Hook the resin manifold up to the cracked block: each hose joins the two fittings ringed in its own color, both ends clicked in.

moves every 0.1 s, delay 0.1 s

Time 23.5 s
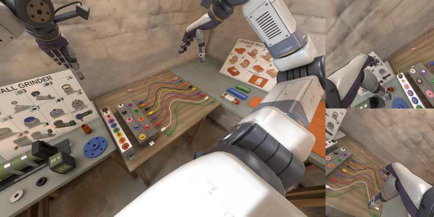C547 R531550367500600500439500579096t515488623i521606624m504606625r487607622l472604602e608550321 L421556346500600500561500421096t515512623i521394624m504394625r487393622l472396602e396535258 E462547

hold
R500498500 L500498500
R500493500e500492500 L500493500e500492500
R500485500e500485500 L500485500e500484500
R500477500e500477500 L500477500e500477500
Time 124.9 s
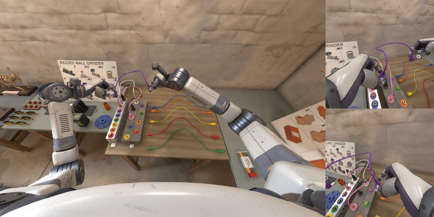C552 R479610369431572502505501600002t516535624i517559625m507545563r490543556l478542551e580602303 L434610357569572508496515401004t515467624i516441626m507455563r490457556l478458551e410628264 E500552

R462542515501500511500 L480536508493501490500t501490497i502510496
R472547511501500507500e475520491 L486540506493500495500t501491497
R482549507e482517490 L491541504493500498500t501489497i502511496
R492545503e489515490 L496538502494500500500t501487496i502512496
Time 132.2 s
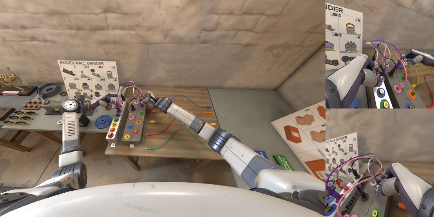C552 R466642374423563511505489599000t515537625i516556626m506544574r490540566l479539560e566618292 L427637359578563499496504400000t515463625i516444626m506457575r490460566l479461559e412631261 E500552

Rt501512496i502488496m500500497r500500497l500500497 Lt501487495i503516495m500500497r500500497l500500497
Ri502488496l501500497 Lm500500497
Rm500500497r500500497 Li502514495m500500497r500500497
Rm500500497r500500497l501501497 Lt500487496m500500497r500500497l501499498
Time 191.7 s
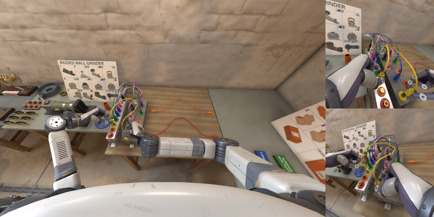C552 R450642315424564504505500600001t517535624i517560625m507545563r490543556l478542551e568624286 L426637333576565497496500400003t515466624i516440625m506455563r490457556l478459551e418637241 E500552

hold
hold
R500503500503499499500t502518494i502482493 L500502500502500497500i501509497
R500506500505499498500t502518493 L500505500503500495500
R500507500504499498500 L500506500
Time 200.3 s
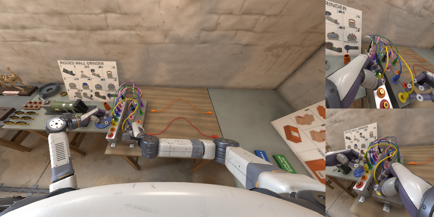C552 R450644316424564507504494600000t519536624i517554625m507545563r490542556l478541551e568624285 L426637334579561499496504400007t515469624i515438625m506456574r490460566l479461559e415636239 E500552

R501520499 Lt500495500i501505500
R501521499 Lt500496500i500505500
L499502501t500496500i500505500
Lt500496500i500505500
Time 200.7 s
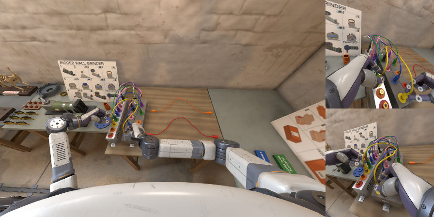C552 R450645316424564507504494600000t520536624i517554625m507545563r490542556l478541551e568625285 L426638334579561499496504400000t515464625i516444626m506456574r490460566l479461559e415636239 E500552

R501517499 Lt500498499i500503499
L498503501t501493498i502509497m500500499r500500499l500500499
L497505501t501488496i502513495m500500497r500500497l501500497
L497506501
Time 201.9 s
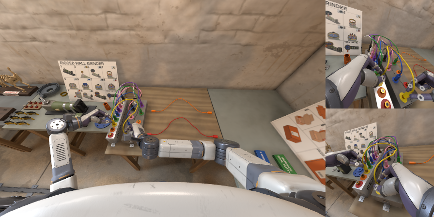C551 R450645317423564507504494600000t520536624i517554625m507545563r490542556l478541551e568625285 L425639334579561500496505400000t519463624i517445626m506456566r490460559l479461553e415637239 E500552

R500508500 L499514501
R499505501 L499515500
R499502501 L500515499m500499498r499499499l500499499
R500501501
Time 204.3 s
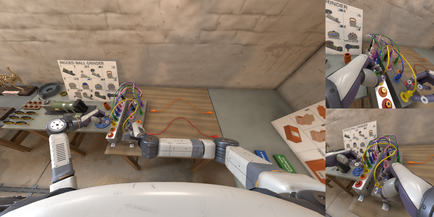C552 R451645316425566506504496600010t515529624i516565625m506543574r490540566l479539560e568624286 L425640334579561500496504400000t520463625i519446626m506455562r490457556l478458550e416636239 E500552

L501500500
L501500500
Lt497490496i500510495m500500503r500501502l500501501
R501499500 L498500501t496500498i498499498m500501506r500502506l501501503
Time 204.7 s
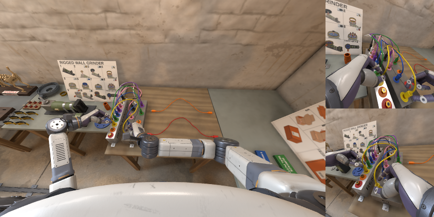C552 R451645316425566506504496600010t515529625i516565625m506543574r490540566l479539560e568624286 L425639334579561499496504400000t519463625i518446626m506455564r490458557l478459551e415636238 E500552

R507494500 L492495501t496507500i498491500m500501510r500502505l501503506
R515488499 L484487501t496508500i498489500m500501509r500501507l501502507e492496507
R523479499500500498500 L481473500500500502500t498508501i498490501r500501505
R530473498500500495500e522485511 L482461500501500505500t500504500i499496500
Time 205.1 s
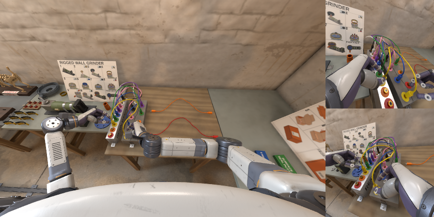C552 R456640316426567506504496600010t515529625i516565625m506543574r490540566l479539560e573622286 L420634334579562499496503400009t515470624i516436625m506457574r490460564l479461558e412635241 E500552

R535471498499500489500e520480517 L489454500501500511500t500501500l500500502
R539474498499501484500e517476520 L497452501501500516500
R544477498499501481500e518475519 L506454502500500519500
R549480499499501481500e521474517 L511459504500500519500
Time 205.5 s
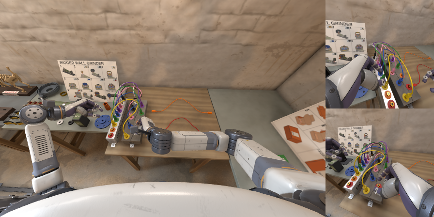C552 R471630315439579506504496600010t515529625i516565625m506543574r490540566l479539560e580614293 L418617334565576500495504400010t515471624i515435625m506456574r490460566l479461560e402629246 E500552

R553483499499500482500e526475512 L516465507501500518500
R555486499499500483500e530475507 L521471510501500517500
R555490501499501483500e533476503 L526479513501499517500
R556494505499501483500e535474499 L530486515501499517500
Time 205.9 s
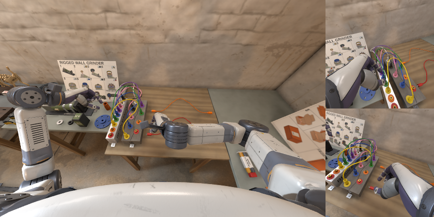C552 R496624315462592505504496600010t515529625i516565625m506543574r490540566l479539560e592604296 L426604339542591501495504400010t515471624i515435625m506456574r490460566l479461560e395622256 E500552

R555499510498501484500e538475494 L534493517501500516500
R555504513498501484500e539475490 L537497519500500515500
R554507517499501485500e537476487 L538499519500500515500
R552509520499500485500 L538500519501500515500
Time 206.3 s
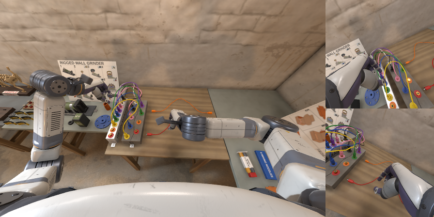C552 R516625319480598504505497600010t515529625i516565625m506543574r490540566l479539560e607594293 L438604345524597501495503400010t515471624i515435625m506456574r490460566l479461560e396617270 E500552

R550511524499500486500 L536500518501500514500
R548511526499500486500 L535500518501500514500
R548513526500501487500 L535500518501500514500
R548515526500501487500 L535500518501500514500
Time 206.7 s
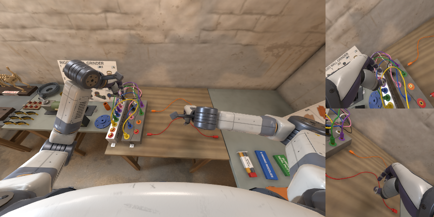C552 R536630329499600503504497600010t515529625i516565625m506543574r490540566l479539560e618587286 L451603352504600503494503400010t515471624i515435625m506456574r490460566l479461560e403612285 E500552

R548517527500501487500e516486487 L535500517500499513500
R547517527499501486500e513487491 L535501517500499513500
R547516527499501486500e510490492 L534502517501500514500
R547517527499500486500e508493492 L535504518501500514500
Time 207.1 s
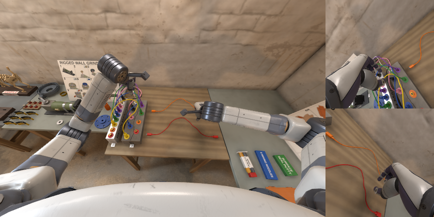C552 R559637341520598501505498600010t515529625i516565625m506543574r490540566l479539560e624582281 L466604360482598503494503400010t515471624i515435625m506456574r490460566l479461560e415607297 E500552

R545517529500500486500e504496496 L536510518501500515500
R543519530500501485500e500499501 L537519518501500515500
R539520532500501484500e494502508 L534533517501500516500
R534521533499501484500 L531544516501500516500
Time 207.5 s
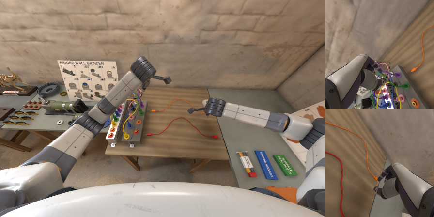C552 R574644351537593500506498600010t515529625i516565625m506543574r490540566l479539560e624582282 L478610366465593504494502400010t515471624i515435625m506456574r490460566l479461560e428603305 E500552

R528521532499500483500 L526552513501500517500
R521521529500500483500 L521556510501500517500
R514521524500500485500 L515558506501500515500
R507520519500501487500 L509558504501500513500
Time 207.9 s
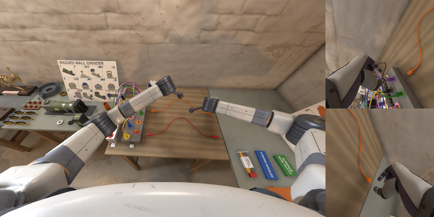C552 R585652363556583499506498600010t515529625i516565625m506543574r490540566l479539560e617585288 L486632370444583505494502400010t515471624i515435625m506456574r490460566l479461560e440606304 E500552

R503517513500500491500 L504554502501500509500
R500513508500500494500 L502549500500500506500
R500510504500500497500 L500540499e507508493
R499507501 L501532499e504506495
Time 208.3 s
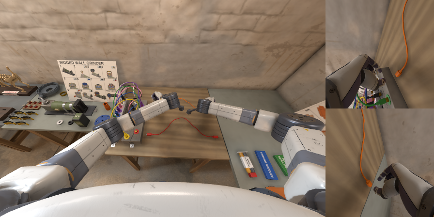C552 R586658367564577498506498600010t515529625i516565625m506543574r490540566l479539560e612589292 L487653371436576505495502400010t515471624i515435625m506456574r490460566l479461560e446611301 E500552

R500505501 L500523500
R500503500 L500517500500500500500
R500502500 L500509500
L500504500
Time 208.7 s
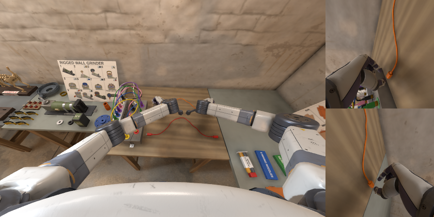C552 R586659367564577498506498600010t515529625i516565625m506543574r490540566l479539560e611590292 L487659371436576505495501400010t515471624i515435625m506456574r490460566l479461560e447612299 E500552

L500501500
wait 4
R501499499 L501499499
hold
hold
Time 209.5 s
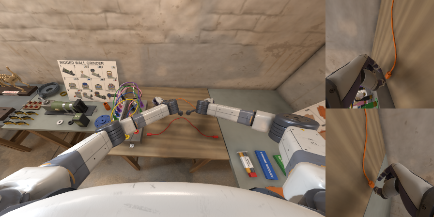C552 R586659366564577498506498600010t515529625i516565625m506543574r490540566l479539560e612589292 L487659371436577505495502400010t515471624i515435625m506456574r490460566l479461560e447612299 E500552

hold
R500502500 L500502500
R500504499500499500500 L500504500
R500507499 L500506500
R501508499500499500500 L500508500
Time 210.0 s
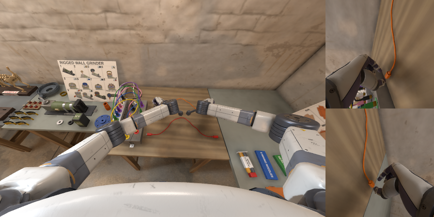C552 R586659366564577498505498600010t515529625i516565625m506543574r490540566l479539560e612590291 L487659371436577505495501400010t515471624i515435625m506456574r490460566l479461560e447613299 E500552

R501510500 L500510500
R500511500 L500512500
R499510500 L500511500
R500508500e497501502 L500509500
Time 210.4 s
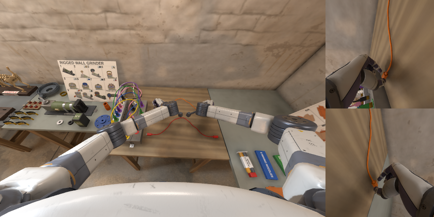C552 R586664366564577499505498600010t515529625i516565625m506543574r490540566l479539560e610592291 L487664371436576505495501400010t515471624i515435625m506456574r490460566l479461560e448614298 E500552

R500505500 L500505500
R500503500 L500503500
L500501500
hold
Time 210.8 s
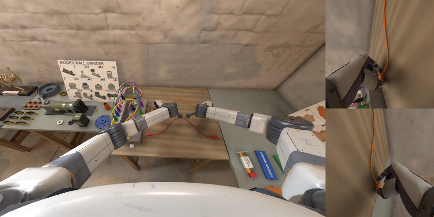C552 R586666366564577499505498600010t515529625i516565625m506543574r490540566l479539560e610592292 L487666371436576505495502400010t515471624i515435625m506456574r490460566l479461560e449614298 E500552

Rt500505500i500496500 Lt500495500i500505500
hold
Rt500505500i500495500 Lt500495500i500505500
Rt500505500i500495500 Lt501495500i501506500
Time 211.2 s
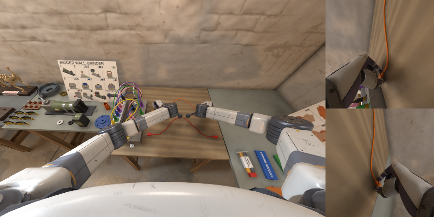C552 R586666366564577499505498600004t515533625i516561626m506543574r490540566l479539560e610592292 L487666371436577505495502400004t514467625i515439626m506456574r490460566l479461560e449614298 E500552

Rt500501499i500499499 Lt501499499i501502499
Rt501506498i501494498m500500499r500500499l500500499 Lt501494498i501507498m500500499r500500499l500499499
Rt501512496i502489496m500500497r500500497l500500497 Lt501488496i502512495m500500497r500500497l501500497
Rt501515495i502487495l501500497 Lt501490497i501510497
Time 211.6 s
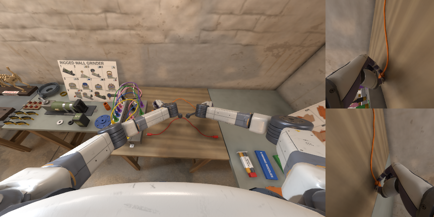C552 R586666366564577499505498600002t515534624i516560625m506544573r490540564l478539558e610592292 L487666371436576505495502400003t515466624i516441625m506456572r490460564l479461558e449614298 E500552

Rm500500497r500500497 Lt501494498i501506498m500500497r500500497l501500497
Ri502487496m500500497r500500497l501501498 Lm500500497r500500497l500500497
Rm500500497l501500498 Lm500500497
Rt502513496m500500497r500500497l500500498 Lm500500497r500499497l500499498
